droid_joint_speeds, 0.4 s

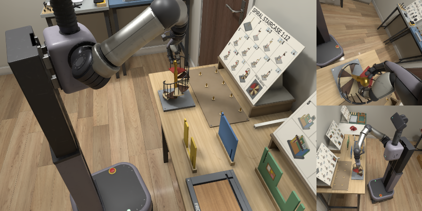R joints 127 16 46 97 136 51 139, 453 3 221, 2 -42 -91, -4 90 -42, 31, tips 12 17 104, 20 61 105, 6 61 105, -9 34 56. Torso joints 830. Base. Camera -18 -874 856, 29 68 -67, 90 -43 -5

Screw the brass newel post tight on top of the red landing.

[0.12, 0.04, 0.08, -0.03, 0.08, 0.17, -0.02, 0.61, 0.000, 0.000, 0.000, 0.000, 0.000, 0.000, 0.000, 0.000, 0.000, 0.000, 0.000, 0.000, 0.000, 0.000, 0.000, 0.000]
